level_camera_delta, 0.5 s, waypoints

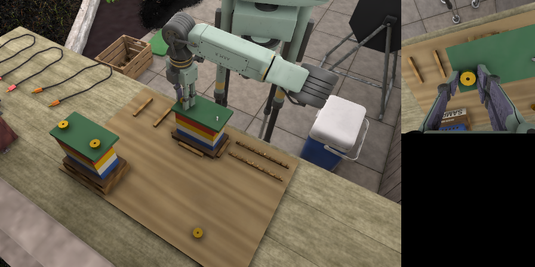R -53 647 633, 0 100 0, 69 0 -73, 34. Base. Camera 824, 0 80 61, 100 0 0

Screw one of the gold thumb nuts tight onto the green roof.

R500500500500362500500 B500500500
